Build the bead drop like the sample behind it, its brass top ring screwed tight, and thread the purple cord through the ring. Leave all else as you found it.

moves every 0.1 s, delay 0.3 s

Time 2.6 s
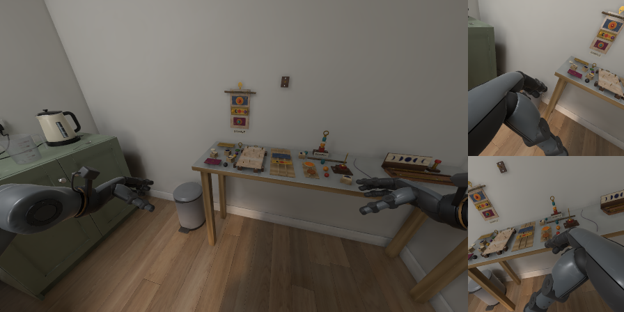C527 R592574331434560544556500583096t517487622i529606624m506607625r482607621e595619239 L439579341568564535549495413096t517513622i529394624m506393625r482393621e389600235 E514527

hold
R500499500 L500499500
R500496500e500496500 L500496500e500496500
R500491500e500491500 L500491500e500491500
R500487500e500487499 L500487500e500487499
R500483500e500483499 L500484500e500483499
R500480500e500480500 L500480500e500480500
R500477500e501478502 L500476500e499478501
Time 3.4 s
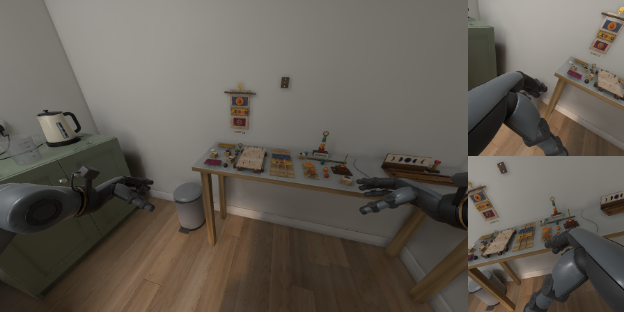C527 R592573331434560544556500583096t517487622i529606624m506607625r482607621e595619239 L439579341568564535549495413096t517513622i529394624m506393625r482393621e389599235 E514527

R500473500e502476504 L500473500e498477503
R500475500e501477502 L500476500e499478502
R500478500e500479500 L500478500e500479500
R500480499e500479499 L500479500e500479499
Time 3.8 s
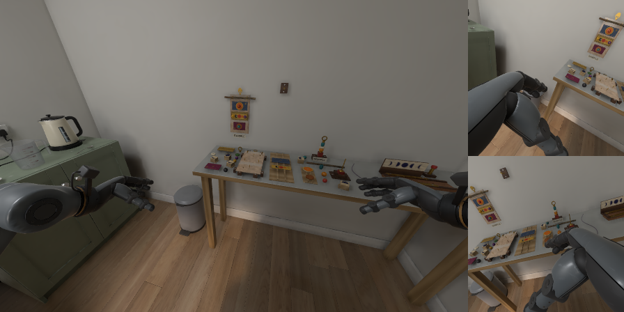C527 R592573331434561544556500583096t517487622i529606624m506607625r482607621e596619239 L439578341568564535549495413096t517513622i529394624m506393625r482393621e389599236 E514527

R500479499e500479500 L500478499e500479500
R500480500e499480500 L500480499e500480499
R500480500e500480500 L500480500e500480500
R500480500e500480500 L500480500e500480500
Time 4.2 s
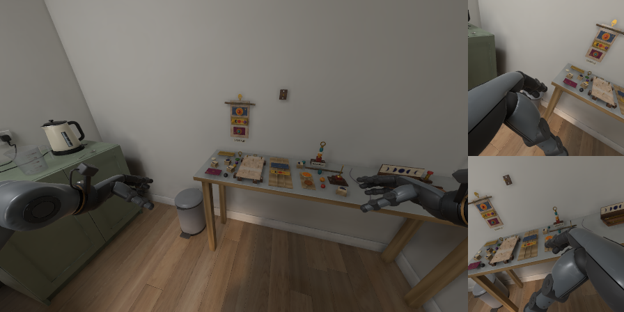C527 R592572331434560544556500583096t517487622i529606624m506607625r482607621e596618240 L439577341568564535549495413096t517513622i529394624m506393625r482393621e389599236 E514527

R500481500e500480499 L500480500e500480500
R500479500e500479500 L500479500e500479500
R500479500e500479500 L500480500e500480500
R500480500e499480500 L500480500e501480500
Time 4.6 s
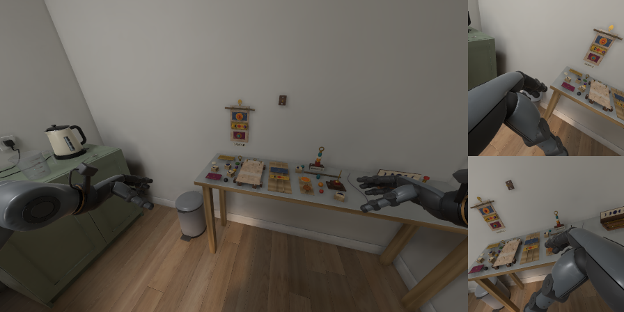C527 R592572331434561544556500583096t517487622i529606624m506607625r482607621e596618240 L439577341568564535549495413096t517513622i529394624m506393625r482393621e389599236 E514527

R500480500e500479500 L500479500e500479500
R500479500e500479500 L501479500e500479500
R500478500e500479500 L500479500e500479500
R500480500e499480499 L500480500e501480499
